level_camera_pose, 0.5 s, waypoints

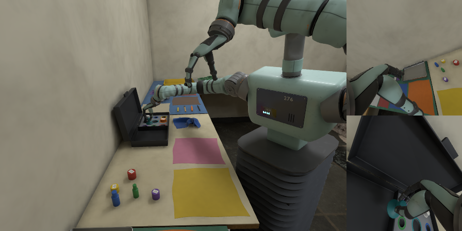R -175 443 1054, 0 100 -1, -92 0 40, 13, tips 13 26 104, 18 49 105, 3 53 106. L 74 99 492, 0 100 0, 83 0 56, 81, tips 13 10 103, 18 -89 104, 3 -90 105. Base. Camera 548, -2 38 93, 100 4 0
R456611513500600499408500540013t500500500i500500500m500500500 L519525373500600500583500556081t500500500i500500500m500500500 B500500500

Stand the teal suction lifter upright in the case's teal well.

R460614547500600500424500565000t500513496i499494498m501494497
